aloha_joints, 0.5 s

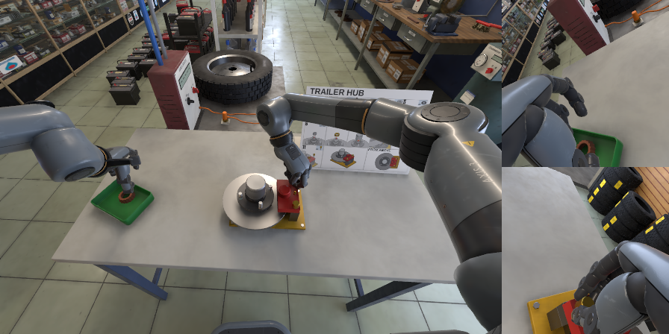R joints 80 38 -91 63 -81 107 1, 526 -154 963, 0 1 -100, -80 -60 0, 8, tips 17 35 122, 25 58 124, 6 62 124, -14 43 56. L joints 110 101 -122 124 -119 49 -109, 490 303 1037, 1 0 -100, -97 -26 -1, 29, tips 18 -16 108, 27 -78 109, 6 -44 75, -13 -40 66. Torso joints 729. Head -2 49. Camera 128 -4 1481, 66 -2 -75, -4 -100 0
[1.920, 1.769, -2.125, 2.164, -2.082, 0.863, -1.898, 0.30, 0.018, -0.016, 0.108, 0.027, -0.078, 0.109, 0.006, -0.044, 0.075, -0.013, -0.040, 0.066, 1.405, 0.670, -1.592, 1.092, -1.415, 1.875, 0.025, 0.09, 0.017, 0.035, 0.122, 0.025, 0.058, 0.124, 0.006, 0.062, 0.124, -0.014, 0.043, 0.056, 0.729, -0.038, 0.851]

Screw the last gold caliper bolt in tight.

[1.920, 1.769, -2.125, 2.163, -2.081, 0.862, -1.899, 0.30, 0.018, -0.015, 0.108, 0.027, -0.078, 0.109, 0.006, -0.044, 0.075, -0.013, -0.040, 0.066, 1.404, 0.671, -1.591, 1.094, -1.415, 1.871, 0.023, 0.15, 0.017, 0.032, 0.122, 0.025, 0.062, 0.123, 0.006, 0.064, 0.123, -0.013, 0.043, 0.056, 0.729, -0.037, 0.850]
